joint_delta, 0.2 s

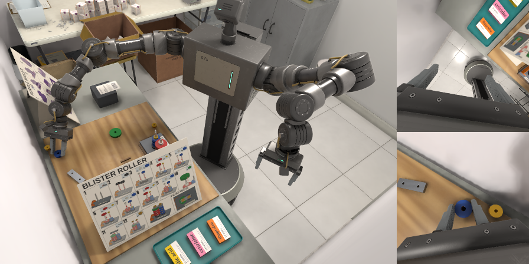R joints 87 50 -113 62 -31 10 -88, 710 -482 31, 54 19 -82, 33 -94 0, 39. L joints -29 140 32 103 -70 39 137, 479 415 315, 0 0 -100, 0 -100 0, 110. Torso joints 732. Base. Camera 1083 397 1090, -60 -28 -75, -50 86 8

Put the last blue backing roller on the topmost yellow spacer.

R524517501543482490497462 L501499500501500500500500 B500500500
